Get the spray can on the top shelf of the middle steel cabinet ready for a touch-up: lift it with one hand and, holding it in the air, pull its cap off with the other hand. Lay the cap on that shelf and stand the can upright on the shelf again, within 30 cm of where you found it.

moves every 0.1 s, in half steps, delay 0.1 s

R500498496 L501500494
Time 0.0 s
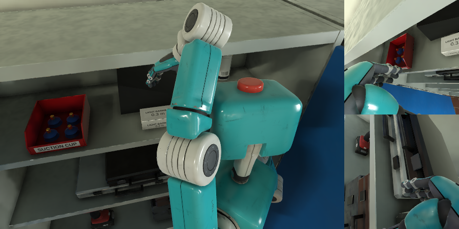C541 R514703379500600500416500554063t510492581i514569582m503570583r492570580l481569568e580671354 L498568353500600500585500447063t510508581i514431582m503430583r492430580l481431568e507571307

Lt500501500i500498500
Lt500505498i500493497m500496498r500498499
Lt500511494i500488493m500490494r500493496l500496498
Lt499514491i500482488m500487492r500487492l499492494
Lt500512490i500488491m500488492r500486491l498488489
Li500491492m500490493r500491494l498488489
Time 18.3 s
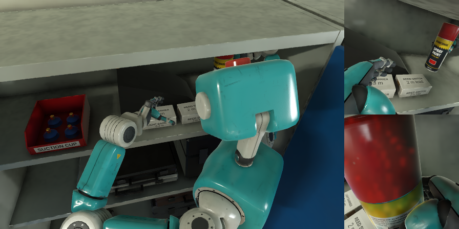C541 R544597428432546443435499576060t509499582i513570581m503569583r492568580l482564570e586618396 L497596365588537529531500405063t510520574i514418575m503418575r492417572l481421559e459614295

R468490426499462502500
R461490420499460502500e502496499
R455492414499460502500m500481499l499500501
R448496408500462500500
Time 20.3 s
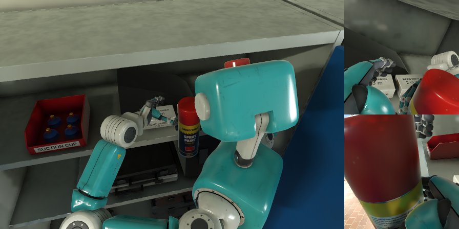C541 R512615370496548412400500505060t509499582i514570581m503569583r492569580l482564570e583615399 L498596366588536529531500405063t510520574i514419575m503419576r492418573l481422560e459614296

L561500512506500500500t500497502m500503502r500504503
Rt503541494m501480500l499499501 L552500509504502499500t500497502
L538500505m500501500
L521500500502500499500t500498501i500502501m500502500
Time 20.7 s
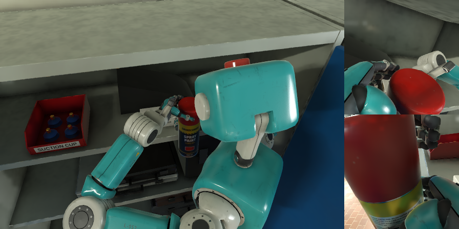C541 R512615370496548412400500505060t509499582i514570581m503569583r492569580l481564570e583615399 L510596369589534530531504405063t510515578i514425579m503424580r492424577l481426564e460612301

Lt500501499i500500499m500501500
Rt504541494i500485503l500501500 Lt500499500
Lt500501499i500504502m500504502r500506503l500506504
Li500502502m500504503l501508505
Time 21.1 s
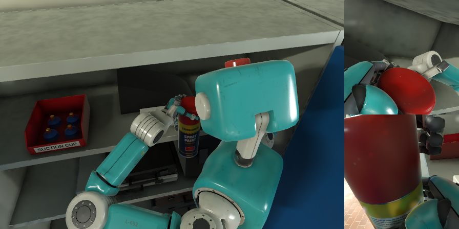C541 R512615370496548412400500505061t508498582i514570581m503568583r492568581l481563570e582615399 L512596370589534531531505405063t510514578i514426579m503425580r492425578l481426564e460612303

Rt505541494i500486503r500491502l501498501 Li500503502m500504502
Li500505502m500505501r500505501
L504500495i500501500m500505500r500505500
hold
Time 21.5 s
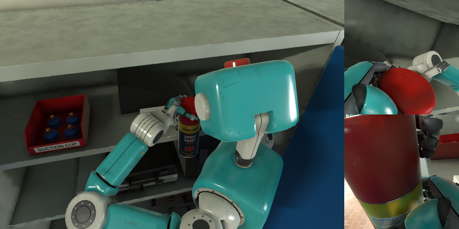C541 R512615370496548412400500505061t509498582i514570581m503568583r492568581l481563570e583615399 L512596370589534531531505405063t510515577i514429581m503430582r492431580l482434569e460612303

Rl499500500 Lm500506500r500504500l500496498
R502498494500498500500 Lm500506500r500499500
Li500499499m500501500r500501500
Lt500486505i500507502m500504501r500502500l500501500
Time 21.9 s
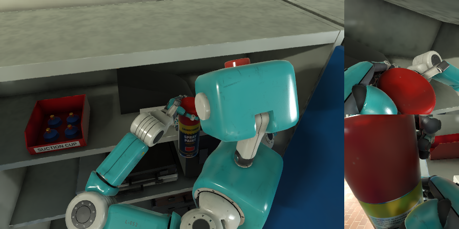C541 R512615370496548412400500504061t509498582i514570581m503568583r491568581l481563570e583615399 L513596370589534531531505405063t510515577i514429581m503435582r492434580l482431567e460612303

Lt501470505i499515503m500509500r500504501l500502501
Lt502459502i499521503m500514500r500507501
Lt502466500i499520502m500516499r500510501l500499500
Lt502464497i500524503m500521497
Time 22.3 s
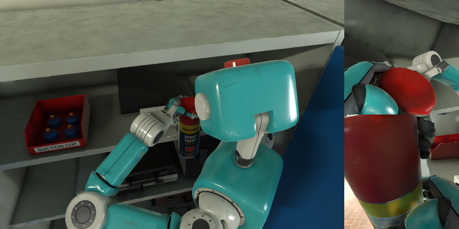C541 R512615370496548412400500504061t510498582i514570581m503568583r492568581l481563571e583615399 L512596370589534531531505405061t510505581i514433582m502435583r492434580l482432568e460612303

Rt505541494m500481499l501501500
Ll500502501
R501496496 Li499525502m501518497
Rl500499501
L504498495i499524502r500508500l500499500
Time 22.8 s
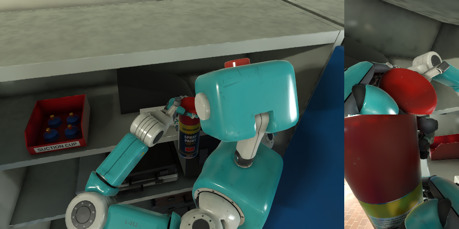C541 R512615370496548412400499504061t510498582i514570581m503568583r492568581l482564570e583615399 L512596370589533531531505405062t510506581i514432582m503436583r492436581l482433568e460612303

L504494495
Rl500501500 L504488495i499525502
L504482493t502464497m500519497l500502501
L502474492
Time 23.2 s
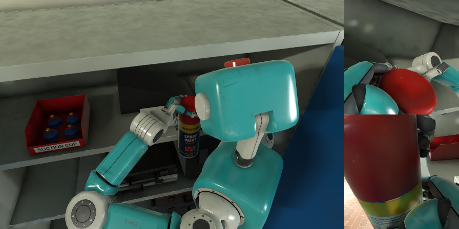C541 R512615370496548412400499504061t511498583i515570581m503568583r492568581l481563570e583615399 L512595370589534531531505405062t509506581i513433582m502436583r491436581l482432568e460611303

Rt502541494r500492501l500499501 L502464492i500526502r501509501l500502501
L500454492i500524502l500503501
L500442492t499464497i500524501r501508500l500503501
Rt501541494i500485503m501480499l500501499 L502448492i500523501r501506500l500503501
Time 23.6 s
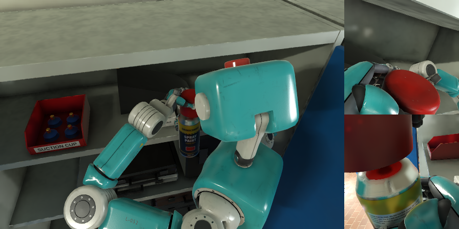C541 R512615370496548412400500504061t512498583i514570581m502568583r491568581l482563571e582615399 L512587369589534531531505405060t512506581i513435583m502437583r491438581l482437571e460607304

L502472492t498464497i500522501l500503501
Rt500541494
Lt497463497r501507500
hold
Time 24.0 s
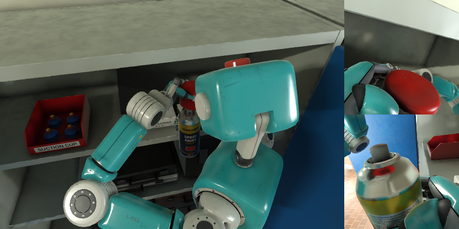C541 R512615370497548412400500504061t511498583i513570581m502568583r491568581l482563571e582615399 L512582369589534530531505405060t512507581i514435583m502438583r492438581l482441572e461603305

hold
Rt500541494r502492501
L489500501500496500500
L468500509500490500500
Rl500499500 L442506520502482501500t496463497i500520502m501517498
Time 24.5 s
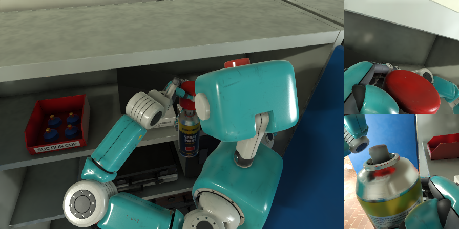C541 R512615370497548412400500504061t509498583i513570581m503568583r492568581l482563570e582615399 L512582369589534531532504405060t511507581i514435583m502438583r492438581l482441572e461603305

L421518529502474501500
R501484498500502500500 L409532532500472500500
R506460502 L408544529500470500500t498464497i499524501l499502501
R512438516499510502500 L411554526500472500500
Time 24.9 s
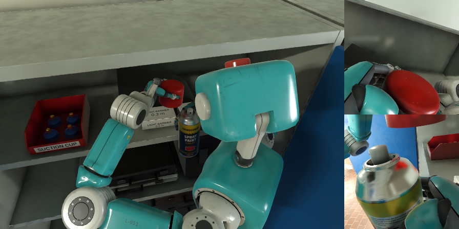C541 R512614370496548412400500504061t509498582i514570581m503568583r492568581l482563570e582615400 L496586376583534545546505412061t509507581i514433583m502438583r492438581l482440572e460606302

R520426537499520504500 L414560523500474500500
R531428559496528505500e512500493 L419566520500476500500t499464497i499520501r500508500
R537442580498532508500e511506493 L422570519501476502500
R542460592498534508500e509510492 L428576518501476502500
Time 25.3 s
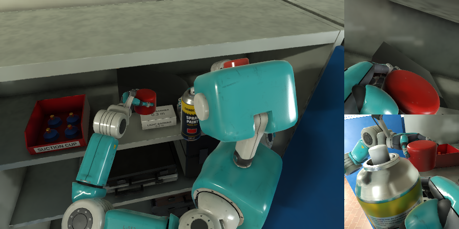C541 R515601378484547413401498517061t509498582i514570581m503568583r492568581l482563571e583615399 L477598382573533560562505422060t509507581i514436583m502438583r492438581l482440572e460614300

R544472597498532508500e506506495 L436582519500476500500
R546482597498530506500 L447584516500478500500
R551488596499532504500 L463580512500484500500
R552492592499536502500t503541494r501491501l499499500 L477566508500492500500
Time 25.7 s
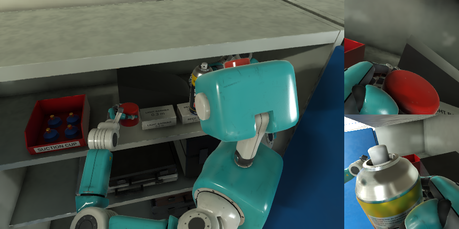C541 R524594399462544418408494539061t509498582i514570581m503568583r492568581l482563570e585617397 L463615387562534571574505433060t509507581i513436583m502438583r491438581l482440572e461622299

R553496589499538502500 L487550502500496500500
R551500582500538500500 L492530498
R547502574501540498500 L499512496
R541504566501540498500 L502502494
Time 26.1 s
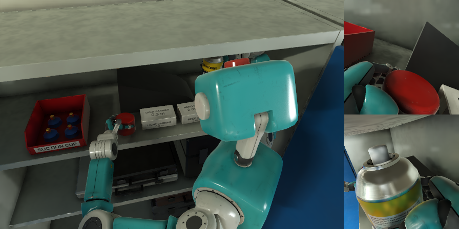C541 R534594419442542430422493562061t510498583i513570581m503568583r492568581l481563571e585617397 L459626390559534574577505436060t509507581i513436583m502438583r491438581l482440572e462627300

R534506562501540498500 Lt500464497r501509501l500503501
R527508558501540496500
R519510556501540496500
R513512554499540496500 Lm502518497r501507500
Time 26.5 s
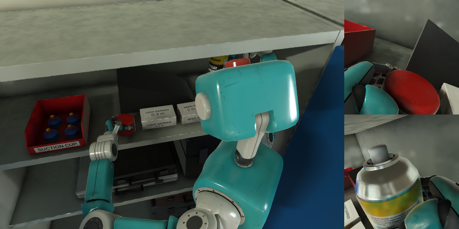C541 R541595434425543449442494581061t510498583i513570581m503568583r492568581l481563571e585617397 L459627389559534574577505436060t510507581i513436583m502438583r491438581l482441572e462628300

R507514554499540498500
R499516552501540498500
R493518552501542498500e505492497
R484520554501542496500e502488499
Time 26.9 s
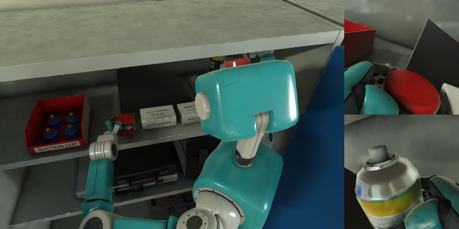C541 R542598446414543472467496594061t510498583i513570581m503568583r492568581l481563571e585617397 L459627390559534574577505436060t511507581i513436583m503438583r492438581l482441572e462628300

R478524554501540498500e494490505 Li500519501l500503501
R478526554501536498500
R485528550501532498500t501541494m500480499l500498501
R494526542501528498500
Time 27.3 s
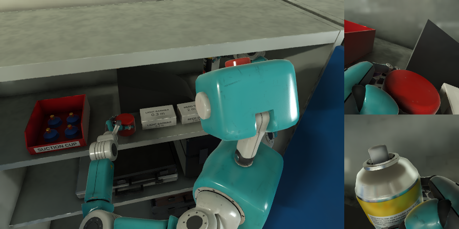C541 R538603459410544496494497600061t510498583i513570581m503568583r492568581l481563571e585616397 L459627389559534574577505436060t511507581i514436583m503438583r492438581l482441572e463627300

R500522529502522501500
R504512516502514501500
R503504503
hold
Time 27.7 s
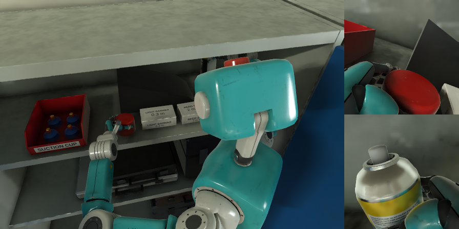C541 R538608468411544510510497599061t510498583i513570581m502568583r491568581l481563571e584615398 L459627390559534574577505436060t511507581i514436583m503438583r492438581l482441572e462627299

Lt497463497i500518502m500518498l501503501
hold
hold
hold
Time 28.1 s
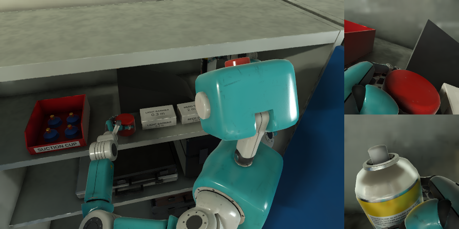C541 R538609468411544511511497599061t510498583i513570581m502568583r491568581l481563571e584614398 L459627389559534574577505436061t511507581i514434583m503438584r492438581l483441572e463627299

R501496490 L504498495
hold
L504496493
hold
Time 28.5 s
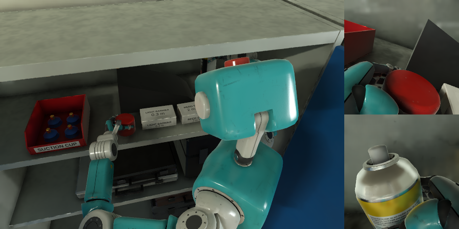C541 R537609468411544511511497599061t510498583i513570581m502568583r491568581l481563571e584615398 L459627390559534574577505436061t511507581i514434583m502438584r492438581l483441572e462627299

hold
hold
L502502494m501517497l499504501
L504506495
L504508495
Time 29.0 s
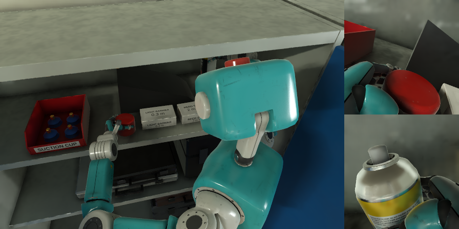C541 R538609468411544511511497599061t510498583i513570581m502568583r491568581l481563571e584615398 L459627389559534574577505436061t511507581i514434583m502438584r492438581l482441572e462627299

L504508495i500519502l500502501
Rt500541494m502480499r501491501l501497501 L502510494
L504498495
Ll500504501
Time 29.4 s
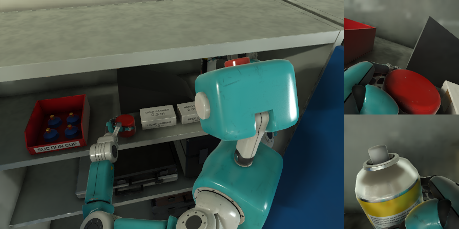C541 R538609468411544511511497599061t509498582i513570581m502568583r491568581l481563571e584615398 L459628389559533574577506436061t511507581i514434583m503438584r492438581l482441572e463628299

hold
Rl500495502
hold
Ll501502501
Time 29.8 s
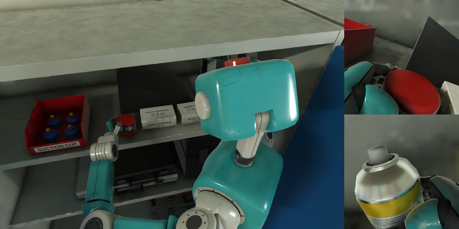C541 R538609468411544511511497599061t508498582i513570581m503568583r491568581l481563571e584615398 L459628390559534574577505436061t511507581i514434583m503438584r492438581l482441572e463628299

Rt502541494m500480499r501490501l500498501 Lt498468499i500516502m500515498r500506501
Lt499487502i500507502m500506500r500503500l500501500
Lt500501500i500499500m500499500r500499500l499500500
Lt500503499i500498499m500497500r500497500l500498499
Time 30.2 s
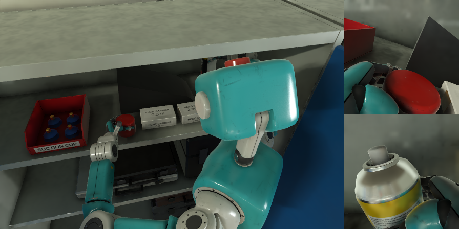C541 R538609468411544511511497599061t508498582i513570581m502568583r491568581l481563571e584615398 L459628389559534574577505436062t511507581i514433583m503437584r492437581l482441572e463628299

Lt500503499i500497498m500495500r500496500
Lt499507496i500489494m500488496r500489496l499484491
Lt499506496i500487492r500490496l499485492
Lt499504497i500489493r500492496l499488493
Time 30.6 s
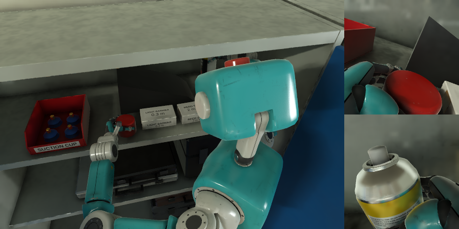C541 R538609468411544511511497599061t509498582i513570581m502568583r491568581l481563571e584615398 L459628389559534574577505436063t511513579i514429582m503431583r492432581l482439571e463628299

Lt500500499i500495496m500495497r500494497l499493495
L502486494t500504497i500496496m500493495r500492495l499493493
L502472494i500497497
L504454495t500503498i500497497
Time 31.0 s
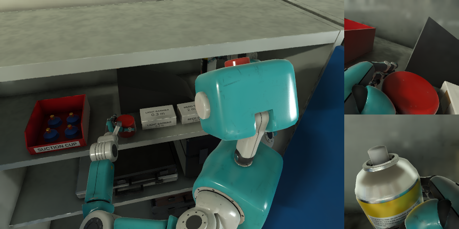C541 R538609468411544511511497599061t509498582i513570581m502568583r491568581l481563571e584615398 L459627389559534574577505436063t510517576i514421578m503422578r492422576l481425563e463628299

L504440495i500498497
Rt503541494l501496501 L504432495i500498497
L502432492i500498497
L502442492i500498497
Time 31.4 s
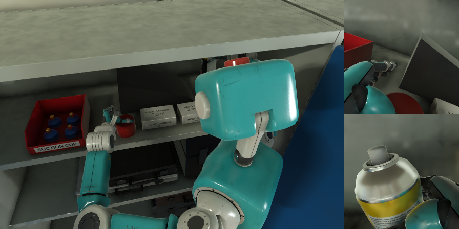C541 R538609468411544511511497599061t509498582i513570581m502568583r491568581l481563571e584615398 L459616390559534574577505436063t510520574i514420577m503418575r492418573l481422561e461622300

Rl500498501 L502456494i500498497
L504474495i500498497
L504488495i500498497
Rt501541494l501496501 Li500498497
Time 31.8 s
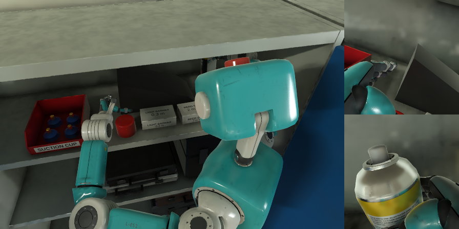C541 R538609468411544511511497599061t510498582i513570581m502568583r491568581l481563571e584615398 L459607389559534574577505436063t510520574i514420577m503418575r492418573l481422560e460617302

Li500498497
Li500498497
Rl500498501 Li500498497
Li500498497
L502500492i500498497
Li500498497
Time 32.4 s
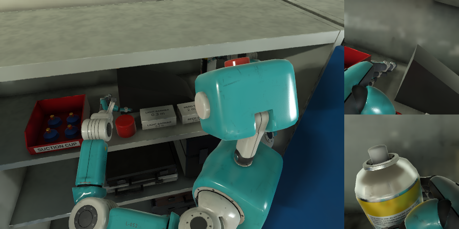C541 R538609468411544511511497599061t510498582i513570581m502568583r491568581l481562571e584615398 L459607389559534574577505436063t510520574i513420577m503418575r492418573l481422560e460617302

Li501498498
Li501498498
Rt500541494l501497501 Li501498498
Li500498497
R502498492 Li500498497
R502502492 Li500498497
R502506492 Li500498497
R500508492 Li500498497
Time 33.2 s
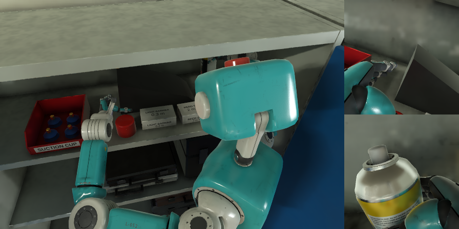C541 R538609468411544511511497599061t509498582i513570581m502568583r491568581l481562571e584615398 L459607389559534574577505436063t510520574i514420577m503418575r492418573l481422560e460617302

R500508492 Li500498497
R500506492 Li500498498
R502496492 Li500498498
Li500498498
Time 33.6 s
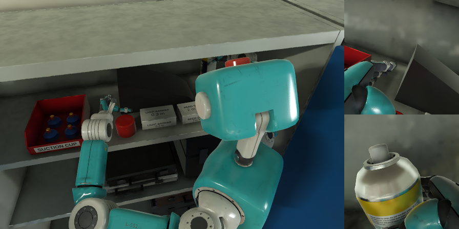C541 R538611468411544511511497599061t510498583i513570581m502568583r491568581l481562571e585616398 L459607389559534574577505436063t510520574i514420577m503418575r492418573l481422560e460617302

Li500498497
R500496494 Li500498497
Rt499541494m502480499 Li500498497
Li500498498
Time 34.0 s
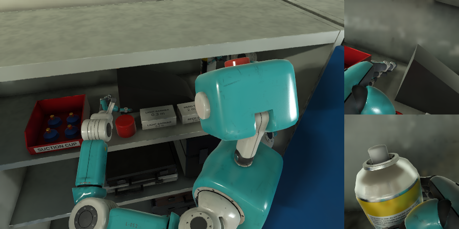C541 R538611468411544511511497599061t510498582i513570581m502568583r491568581l481562571e585615398 L459607389559534574577505436063t510520574i513420577m503418575r492418573l481422560e460617302

R500498492t499535496i501488502m501483499r501492501 Li501498498
R500498492t499515501i500495501m500493500r500496501l500499500 Li501498498
Rt501499500i500501500m499501500r500501500l500501500 Li500498497
Rt501498500i500503499m499503499r500503499l500502499 Li500498497
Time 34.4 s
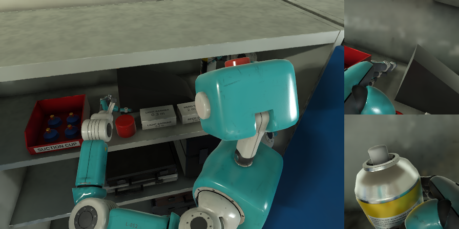C541 R538611468411544511511497599062t509497582i513570581m502568583r491568581l481563571e585615398 L459607389559534574577505436063t510520574i514420577m503418575r492418573l481422560e460617302

Rt501496499i500505497m500505497r500505498l500503498 Li500498497
Rt501491496i500508495m500507495r500507496l500510494 Li500498497
Rt501491495i500509494 Li500498497
Rt500494497i501508495m501503499r501503498l500507495 Li500498497
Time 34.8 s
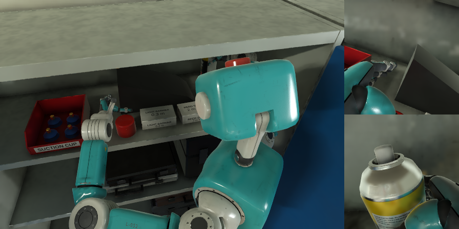C541 R538611468411544511511497599063t510490580i513577577m502575580r491574578l481570567e585615398 L459607389559534574577505436063t510520574i514420577m503418575r492418573l481422560e460617302

R502498492t500497498i501509494m501504498r501505497l500506495 Li500498498
R515494492t499494496i501505496m500506496r501506496 Li500498498
R533486489i500499501l500505495 Li500498498
R551478482t500496497i500496503m500503498r500503498 Li501498497
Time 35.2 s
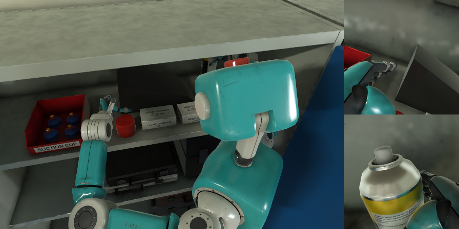C541 R539610468411544511511497599063t510483576i514586571m503580576r492580574l481577561e585616398 L459607389559534574577505436063t510520574i513420577m503418575r492418573l481422560e460617302

R564472475 Li501498497
R565466465 Li500498497
R559460457i500499501 Li500498497
R546464457 Li500498497
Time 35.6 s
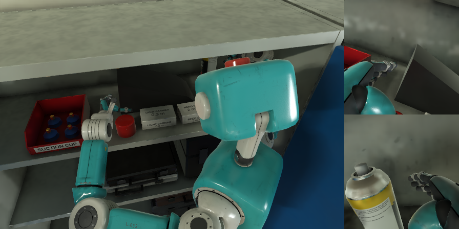C541 R552604463411544511511497599063t510480574i514582574m503582575r492582573l481579559e587618396 L459607389559534574577505436063t510520574i514420577m503418575r492418573l481422560e460617302

R534470464 Li500498498
R519482477 Li500498498
Li500498498
Li500498497
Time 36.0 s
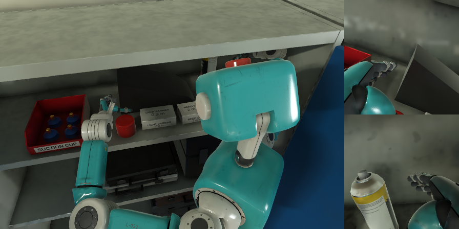C541 R558599458411544511511497599063t510480574i514582575m503582575r492582573l481579559e588619394 L459607389559534574577505436063t510520574i514420577m503418575r492418573l481422560e460617302

Li500498497
Li500498497
Li501498498
Li501498498
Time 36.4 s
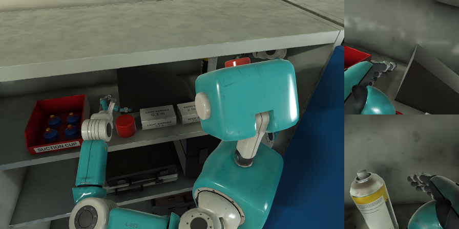C541 R558599458411544511511497599063t510480574i514582575m503582575r492582573l481579559e588619394 L459607389559534574577505436063t510520574i513420577m503418575r492418573l481422560e460617302

Li500498498
Li500498497
Li500498497
Li500498497
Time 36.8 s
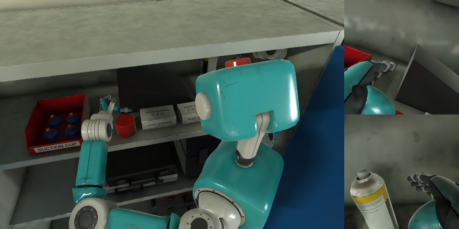C541 R558599458411544511511497599063t510480574i514582575m503582575r492582573l481579559e588619394 L459607389559534574577505436063t510520574i514420577m503418575r492418573l481422560e460617302

Li500498497
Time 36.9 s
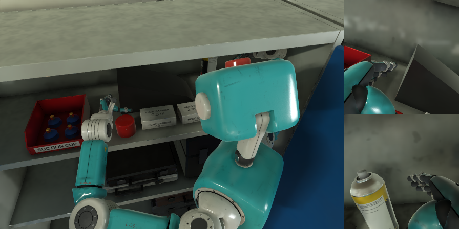C541 R558599458411544511511497599063t510480574i514582575m503582575r492582573l481579559e588619394 L459607389559534574577505436063t510520574i514420577m503418575r492418573l481422560e460617302

Li500498497
Li500498497
Li500498498
Li500498498
Li501498498
Li501498497
Li500498497
Li500498497
Li500498497
Li500498498
Li500498498
Li500498498
Li500498497
Li500498497
Li500498497
Li501498497
Li501498497
Li501498498
Li500498498
Li500498498
Li500498497
Li500498497
Li500498497
Li500498497
Li500498497
Li500498497
Li500498498
Li500498498
Li500498498
Li500498497
Li500498497
Li500498497
Li501498498
Li501498498
Li501498498
Li500498497
Li500498497
Li500498497
Li500498497
Li500498497
Li500498497
Li500498498
Li500498498
Li500498498
Li500498497
Li500498497
Li500498497
Li500498497
Li500498498
Li501498498
Li501498498
Li500498497
Li500498497
Li500498497
Li500498497
Li500498497
Li500498498
Li500498498
Li500498498
Li500498497
Li501498497
Li501498497
Li501498497
Li500498497
Li500498497
Li500498498
Li500498498
Li500498498
Li500498497
Li500498497
Li500498497
Li500498498
Li500498498
Li500498498
Li500498497
Li500498497
Li500498497
Li501498497
Li501498497
Li501498498
Li500498498
Li500498498
Li500498497
Li500498497
Li500498497
Li500498497
Li500498497
Li500498497
Li500498498
Li500498498
Li500498498
Li500498497
Li500498497
Li500498497
Li501498498
Li501498498
Li501498498
Li500498497
Li500498497
Li500498497
Li500498497
Li500498497
Li500498497
Li500498498
Li500498498
Li500498498
Li500498497
Li500498497
Li500498497
Li500498497
Li501498498
Li501498498
Li500498498
Li500498497
Li500498497
Li500498497
Li500498497
Li500498497
Li500498497
Li500498498
Li500498498
Li501498498
Li501498497
Li500498497
Li500498497
Li500498497
Li500498498
Li500498498
Li500498498
Li500498497
Li500498497
Li500498497
Li501498497
Li501498497
Li500498498
Li500498498
Li500498498
Li500498497
Li500498497
Li500498497
Li500498497
Li500498498
Li501498498
Li501498498
done
